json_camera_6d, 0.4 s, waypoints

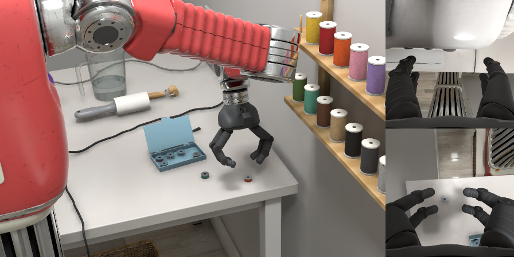R 120 84 1518, 13 97 20, -97 16 -18, 49, tips 18 -34 134, 18 31 131, -18 31 131, -18 -31 131. L -460 -36 1423, 7 87 49, 96 -18 20, 126, tips 18 74 147, 18 -74 147, -18 -74 147, -18 74 147. Camera 878, -6 -87 -49
{"right": {"position": [0.120, 0.084, 1.518], "rotation": [0.205, 0.170, -0.964, -0.971, 0.163, -0.177], "gripper": 0.049, "thumb": [0.018, -0.034, 0.134], "index": [0.018, 0.031, 0.131], "middle": [-0.018, 0.031, 0.131], "ring": [-0.018, -0.031, 0.131]}, "left": {"position": [-0.460, -0.036, 1.423], "rotation": [-0.266, -0.455, 0.850, 0.962, -0.185, 0.202], "gripper": 0.126, "thumb": [0.018, 0.074, 0.147], "index": [0.018, -0.074, 0.147], "middle": [-0.018, -0.074, 0.147], "ring": [-0.018, 0.074, 0.147]}}

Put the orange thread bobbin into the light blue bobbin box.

{"right": {"position": [0.140, 0.106, 1.530], "rotation": [0.204, 0.174, -0.963, -0.970, 0.168, -0.175], "gripper": 0.045, "thumb": [0.018, -0.031, 0.131], "index": [0.018, 0.029, 0.130], "middle": [-0.018, 0.029, 0.130], "ring": [-0.018, -0.028, 0.131]}, "left": {"position": [-0.460, -0.036, 1.423], "rotation": [-0.265, -0.455, 0.850, 0.962, -0.185, 0.202], "gripper": 0.126, "thumb": [0.018, 0.074, 0.147], "index": [0.018, -0.074, 0.147], "middle": [-0.018, -0.074, 0.147], "ring": [-0.018, 0.074, 0.147]}}
